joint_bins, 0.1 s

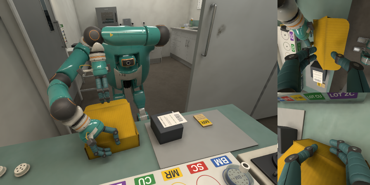R joints 78 42 -35 61 86 -80 98, 648 -147 63, 8 52 -85, 29 -83 -48, 31, tips 0 -25 145, 12 23 146, -12 23 146. L joints 123 14 -72 67 82 -92 82, 527 -148 221, 28 0 -96, -96 -6 -28, 37, tips 0 28 145, 12 -26 147, -12 -26 147. Torso joints 416. Base. Camera 1003 -90 504, -85 15 -51, 21 98 -5

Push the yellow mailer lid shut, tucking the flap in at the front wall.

128 128 128 127 128 128 128 63 128 128 128 128 128 128 128 128 128 128 128 123 130 130 132 130 75 128 128 128 128 128 128 128 128 128 128 128 128 128
